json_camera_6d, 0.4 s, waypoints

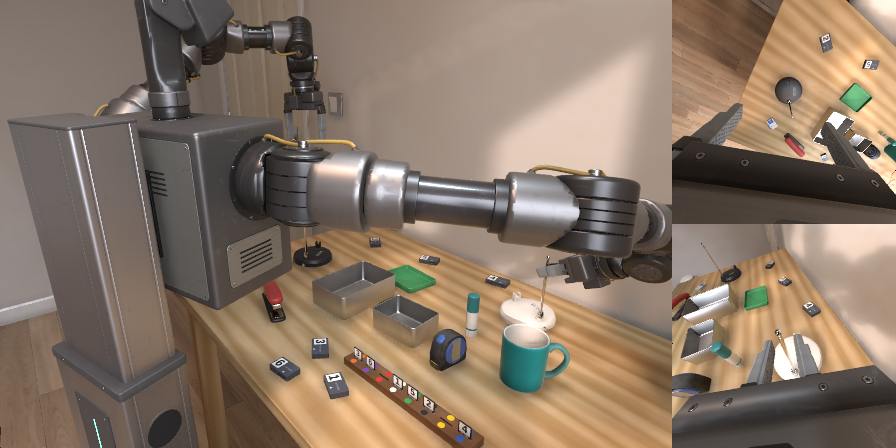R 447 96 951, -41 21 89, 88 -19 45, 28. L -87 -258 1318, 5 94 32, 80 15 -59, 110. Base. Camera 566, -3 -94 -34
{"right": {"position": [0.447, 0.096, 0.951], "rotation": [-0.258, -0.960, 0.108, 0.876, -0.185, 0.445], "gripper": 0.028}, "left": {"position": [-0.087, -0.258, 1.318], "rotation": [0.603, -0.288, 0.743, 0.796, 0.155, -0.586], "gripper": 0.110}, "base": [0.000, 0.000, 0.000]}

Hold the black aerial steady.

{"right": {"position": [0.419, 0.072, 0.909], "rotation": [-0.288, -0.951, 0.110, 0.858, -0.206, 0.471], "gripper": 0.028}, "left": {"position": [-0.106, -0.227, 1.314], "rotation": [0.758, -0.376, 0.533, 0.569, -0.019, -0.822], "gripper": 0.049}, "base": [0.000, 0.000, 0.000]}
